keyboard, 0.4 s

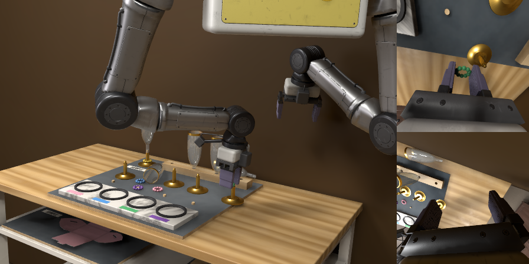R 301 264 1365, -3 96 29, 100 5 -6, 94. L 102 433 1234, -8 100 6, 52 -1 85, 30. Base. Camera 1379, 1 23 97, 100 -3 0

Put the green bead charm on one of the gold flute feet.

L> d10 r1 w36 k7 l10 x6
